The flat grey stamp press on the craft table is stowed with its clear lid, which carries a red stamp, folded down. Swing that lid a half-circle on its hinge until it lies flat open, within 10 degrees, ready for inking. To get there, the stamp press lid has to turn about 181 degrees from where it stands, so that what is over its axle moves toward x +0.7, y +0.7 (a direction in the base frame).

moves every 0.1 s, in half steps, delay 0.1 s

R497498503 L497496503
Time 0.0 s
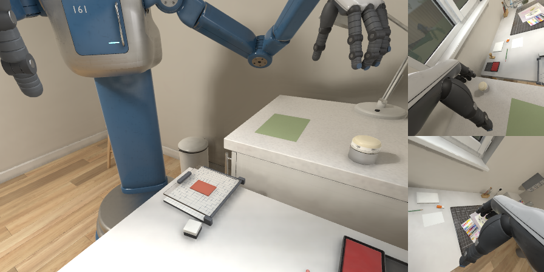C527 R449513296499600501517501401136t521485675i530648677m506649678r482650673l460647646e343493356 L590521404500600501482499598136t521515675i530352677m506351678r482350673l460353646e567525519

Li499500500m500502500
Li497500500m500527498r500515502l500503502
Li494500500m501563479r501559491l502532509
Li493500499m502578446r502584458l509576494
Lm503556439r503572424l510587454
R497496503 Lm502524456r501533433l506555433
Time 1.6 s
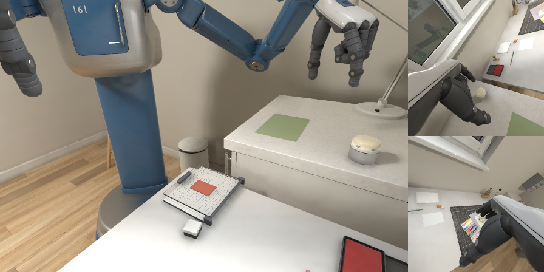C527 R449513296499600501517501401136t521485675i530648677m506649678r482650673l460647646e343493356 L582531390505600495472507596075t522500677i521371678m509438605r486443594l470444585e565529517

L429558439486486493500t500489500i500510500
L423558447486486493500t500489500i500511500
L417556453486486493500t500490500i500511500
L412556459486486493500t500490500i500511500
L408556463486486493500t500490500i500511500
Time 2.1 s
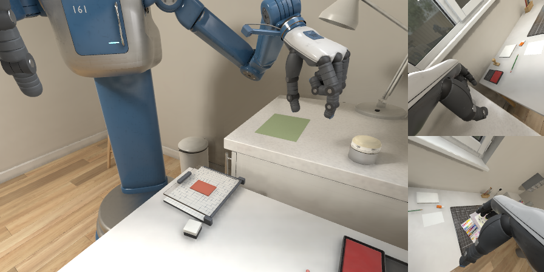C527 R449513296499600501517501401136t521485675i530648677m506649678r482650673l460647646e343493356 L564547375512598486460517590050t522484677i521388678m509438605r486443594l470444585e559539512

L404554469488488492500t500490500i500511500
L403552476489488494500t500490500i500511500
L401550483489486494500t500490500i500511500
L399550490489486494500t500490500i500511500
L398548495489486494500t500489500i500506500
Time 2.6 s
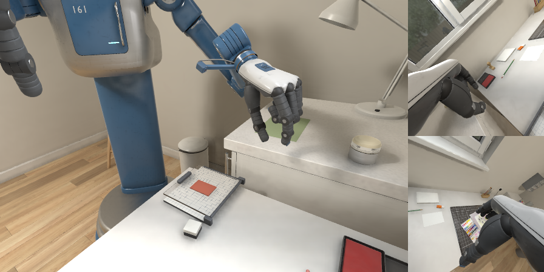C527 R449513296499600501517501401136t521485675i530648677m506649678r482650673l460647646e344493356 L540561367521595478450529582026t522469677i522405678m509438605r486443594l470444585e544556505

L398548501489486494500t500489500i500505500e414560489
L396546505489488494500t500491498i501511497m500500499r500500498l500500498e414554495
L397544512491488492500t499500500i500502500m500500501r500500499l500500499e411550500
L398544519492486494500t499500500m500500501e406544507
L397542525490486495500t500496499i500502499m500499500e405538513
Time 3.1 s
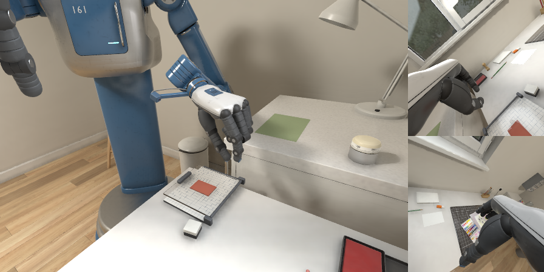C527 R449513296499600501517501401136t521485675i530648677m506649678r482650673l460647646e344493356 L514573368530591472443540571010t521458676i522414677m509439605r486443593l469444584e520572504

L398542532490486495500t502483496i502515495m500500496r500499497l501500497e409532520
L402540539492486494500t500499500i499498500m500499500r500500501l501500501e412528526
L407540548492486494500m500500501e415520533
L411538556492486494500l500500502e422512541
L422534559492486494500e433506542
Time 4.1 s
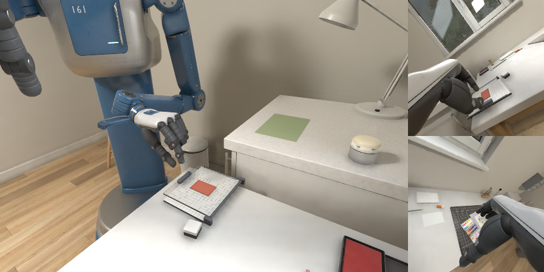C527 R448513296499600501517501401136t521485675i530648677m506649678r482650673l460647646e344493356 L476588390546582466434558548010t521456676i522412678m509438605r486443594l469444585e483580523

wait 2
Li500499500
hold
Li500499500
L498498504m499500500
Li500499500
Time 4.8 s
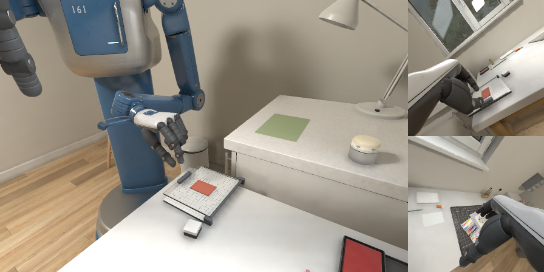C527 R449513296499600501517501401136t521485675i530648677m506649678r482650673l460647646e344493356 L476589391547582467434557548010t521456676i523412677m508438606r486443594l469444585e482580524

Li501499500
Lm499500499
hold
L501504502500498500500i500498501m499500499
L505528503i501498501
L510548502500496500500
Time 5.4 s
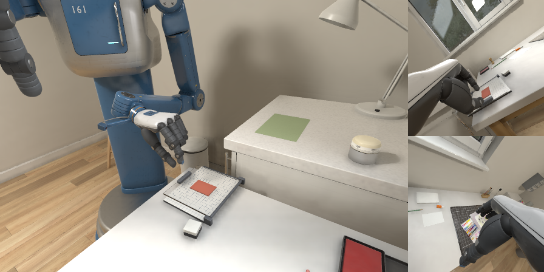C527 R449513296499600501517501401136t521485675i530648677m506649678r482650673l460647646e344493356 L476590391547582467433557547010t521456676i524412678m507438606r486443594l469444585e482580524

L510550499i501499500m499501500e511500498
L509536495
L509526495
L509518495
L509510495
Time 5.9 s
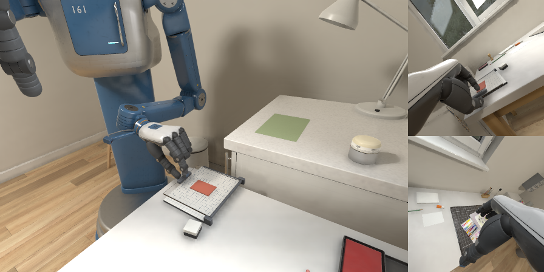C527 R449513296499600501517501401136t521485675i530648677m506649678r482650673l460647646e344493356 L479601390548582468433557546010t521456676i526411678m506438606r486443594l469444585e484579524

L509502495m499500500
L512500495
L510498494t500502501
L507496496
L506492498i501500500m499500500
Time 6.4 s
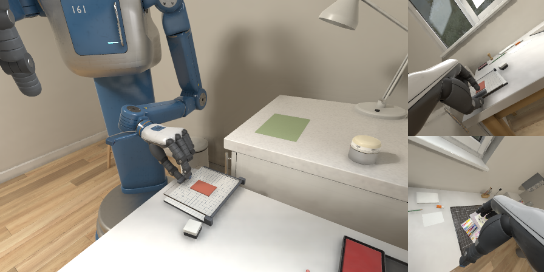C527 R448513296499600501517501401136t521485675i530648677m506649678r482650673l460647646e344493356 L481601388547582468432557547011t521457677i526411678m505438606r486443594l469444585e485580523

L504486499
L504476499m498500500
L506464498t500496499
L507456496t501495499i501499500e508502485
L510448494t501494499m499500499
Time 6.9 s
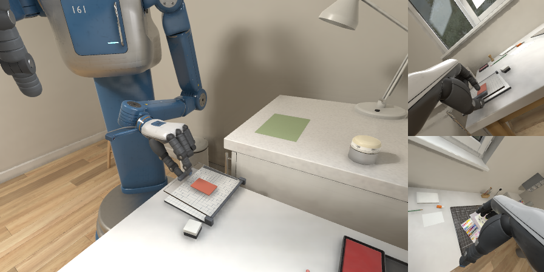C527 R449513296499600501517501401136t521485675i530648677m506649678r482650673l460647646e344493356 L482596388547582468432557547014t521461678i527412678m504438606r486443594l469444585e485580523

L516444491499500498500t501493499m498500499
L521440487t501492498i501499500
L524440485
L525442483t501493498m498501500e511508464
L525448483t500495499
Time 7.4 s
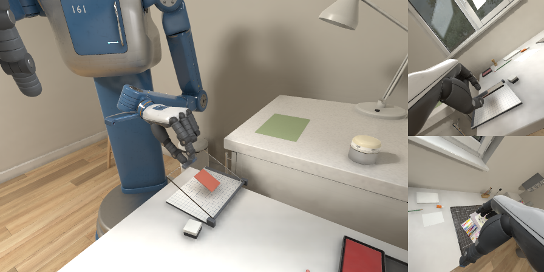C527 R449513296499600501517501401136t521485675i530648677m506649678r482650673l460647646e344493356 L486582385547582468432557547010t522456676i530412678m502438606r486443594l469444585e486581518

L518468490
L507486496
hold
Lt500498500
L504496499t500499500
L515482490
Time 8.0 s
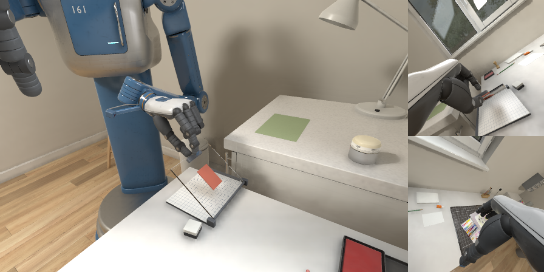C527 R449513296499600501517501401136t521485675i530648677m506649678r482650673l460647646e344493356 L489576383547582468432557547007t521454676i530412678m502438606r486443594l469444585e487581514

L527466479t500500501
L534460468
L536462459499500498500t501500500e517504443
L535466446t502501500e516504433
L530464440e511502427
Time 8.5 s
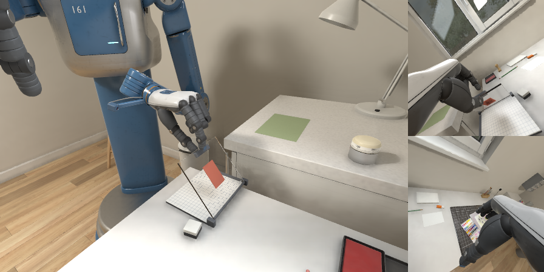C527 R449513296499600500517501401136t521485675i530648677m506649678r482650673l460647646e344493356 L495569377547582468432557547008t521455677i530412678m502438606r486443594l469444585e489582506

L526470438e507502425
L524478439500500503500e505500429
L530490443508500512500e500498426
L537498447514500522500e500494421
L542508456516500528500e523490422
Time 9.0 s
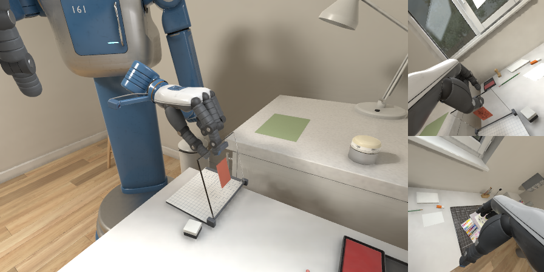C527 R449513296499600500517501401136t521485675i530648677m506649678r482650673l460647646e344493356 L503564360544585471430553548009t522456677i530412678m502438606r486443594l469444585e491583487

L541512465518500530500t500501500e541484428
L542510472519500528500e532482433
R500496503 L540508473519500528500e512484434
L543510471519502528500
L552514466519500528500
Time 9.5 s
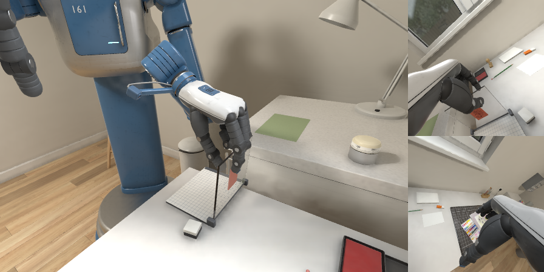C527 R449513296499600500517501401136t521485675i530648677m506649678r482650673l460647646e344493356 L513568351520597487420524555010t522457677i530412678m502438606r486443594l469444585e496579469

L555520463519500528500
L555526463518500527500
L552530466518500527500i499499501
L550536470518498527500i498499501
L549540471518498527500i497500500r499500500
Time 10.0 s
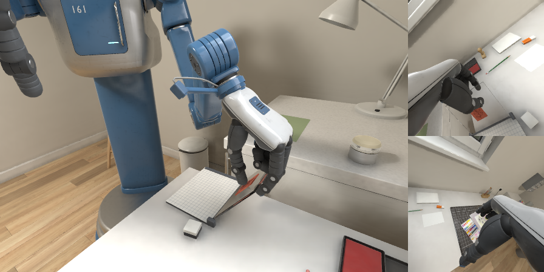C527 R449513296499600500517501401136t521485675i530648677m506649678r482650673l460647646e344493356 L526575342493600505418491557011t522457677i530411678m502438606r486443594l469444585e499573451

L545546472517500525500i496501499
L540548476517500525500i495501499
L534550478517498525500i495501499
L531548481517498525500i495500500
L527546485518498524500i495501500
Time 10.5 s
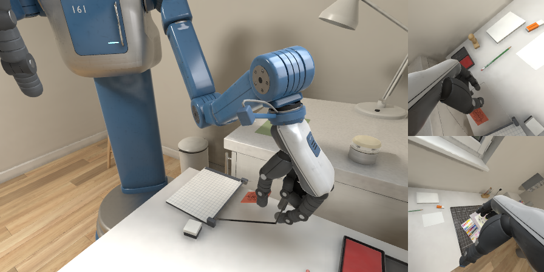C527 R449513296499600500517501401136t521485675i530648677m506649678r482650673l460647646e344493356 L535588336467591523425460552010t522457677i527411678m502439605r485443594l469444585e503565437

L524542488517498523500i495501500r501500500
L518540490514498519500i494501499
L515532493506500510500
L510522497m499498501
L509510498
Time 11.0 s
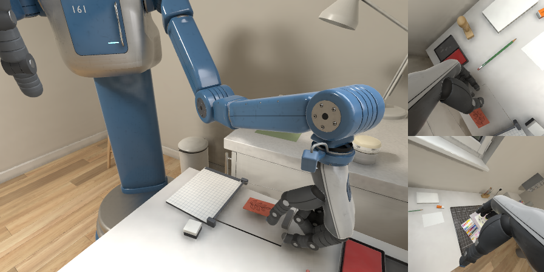C527 R449513296499600500517501401136t521485675i530648677m506649678r482650673l460647646e344493356 L540598332448578536436437544010t522457677i525411678m502440604r486443594l469444585e508555426

L507500496497498497500
L510496494
L510496494
Li501500500m498499502
Li504500500
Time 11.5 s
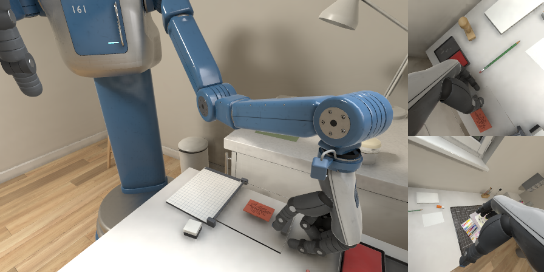C527 R449513296499600500517501401136t521485675i530648677m506649678r482650673l460647646e344493356 L543600331449578535436438545010t522457677i525411678m503440603r486443594l469444585e510554425

Li504500500
Lm499499501
L498496501m499499501
Li500499500
hold
L497494500
hold
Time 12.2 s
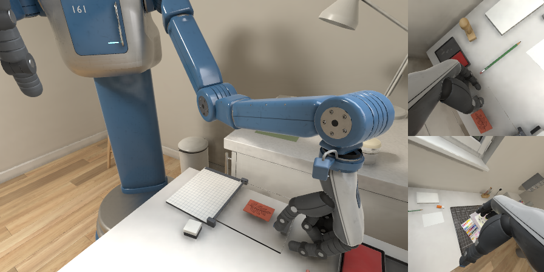C527 R449513296499600501517501401136t521485675i530648677m506649678r482650673l460647646e344493356 L543600330449579535435438545010t522457677i530412678m501439605r486443594l469444585e510554425

hold
hold
L501486502499500496500t500504500i502496500
L504468499495500491500t500508500i501492500r499500500
L502444499490500485500t500510500i501489500
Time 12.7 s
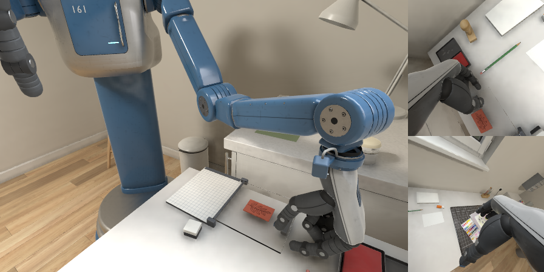C527 R449513296499600501517501401136t521485675i530648677m506649678r482650673l460647646e344493356 L544598330451580534434440545013t522458677i532410678m501439605r486443594l469444585e510554425

L494424502486500481500t500511500i499488500
L488408508485500476500t500511500i499489500
L485404510485502476500t500512500i498489500
L482412510486502481500t500512500i498489500
L485428510490502485500t500512500i498489500
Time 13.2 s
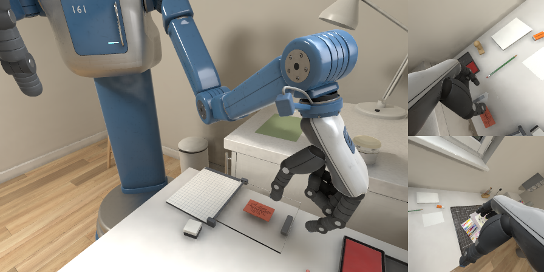C527 R449513296499600501517501401136t521485675i530648677m506649678r482650673l460647646e344493356 L543576331469593520423463553042t521478677i530389678m501439605r485443594l469444585e508559431

L490458506495500491500t500511500i497489500
L496482501t500511500i500489500
Lt500511500i500489500
Lt500511500i500489500
Lt500511500i495489500
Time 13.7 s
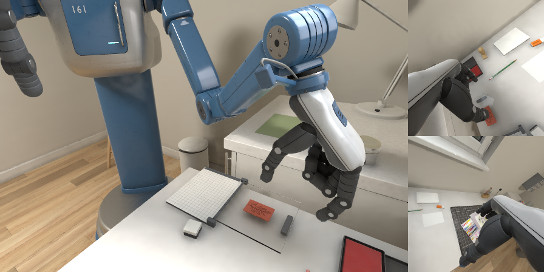C527 R449513296499600501517501401136t521485675i530648677m506649678r482650673l460647646e344493356 L542571331473595518422468553066t521493677i529373678m501439605r485443595l469444585e508559431

Lt500511500i494489500
L497496503t500511500m501500500
Lt500511499i498492499r499500499
Lt500510498i499491498
hold
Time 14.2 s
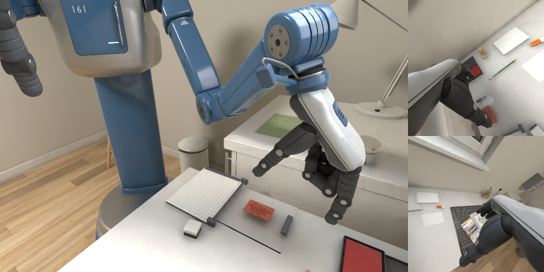C527 R449513296499600501517501401136t521485675i530648677m506649678r482650673l460647646e344493356 L542571331473595518422467553093t521512676i523357678m502439605r484443594l469444585e508559431

hold
Li499500500
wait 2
Li499501500
hold
Li499500500
hold
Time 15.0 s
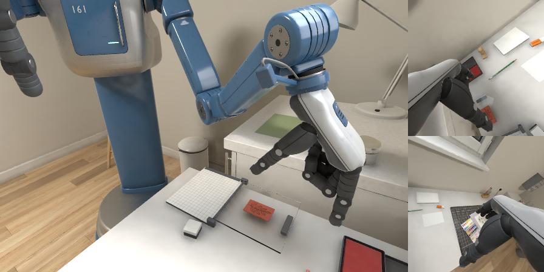C527 R449513296499600501517501401136t521485675i530648677m506649678r482650673l460647646e344493356 L542571331473595518422467553099t521516675i522352676m502439605r484443594l469444585e508559431

hold
hold
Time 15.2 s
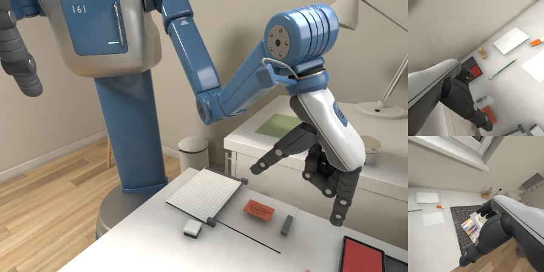C527 R449513296499600501517501401136t521485675i530648677m506649678r482650673l460647646e344493356 L542571331473595518422467553100t521516675i522350676m502439605r484443594l469444585e508559431

Lm501499501
hold
hold
hold
hold
hold
Lm501500500
hold
hold
hold
hold
Lm501500500
hold
hold
hold
hold
Lm501500500
hold
hold
Lm501499500
hold
Lm501500500
Lm501500500
Lm501500500
Lm501500500
hold
Lm501500500
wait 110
done
